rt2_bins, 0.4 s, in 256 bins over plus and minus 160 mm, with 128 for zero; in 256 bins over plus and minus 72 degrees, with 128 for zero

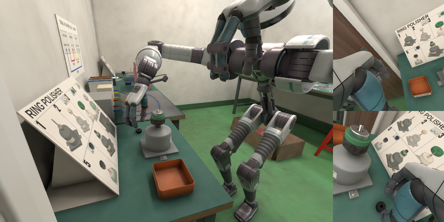R 722 -151 61, 0 0 -100, 89 45 0, 41, tips 21 27 153, 34 88 155, 9 88 154. L 646 254 333, 0 0 -100, -100 0 0, 79, tips 22 -8 153, 30 -108 155, 6 -107 154. Camera 956 474 373, -49 -79 -37, -85 53 1

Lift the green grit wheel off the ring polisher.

0 125 143 197 128 129 132 120 129 122 128 128 135 128 128 134 128 128 128 128 128 128 128 108 128 123 128 128 132 128 128 130 128
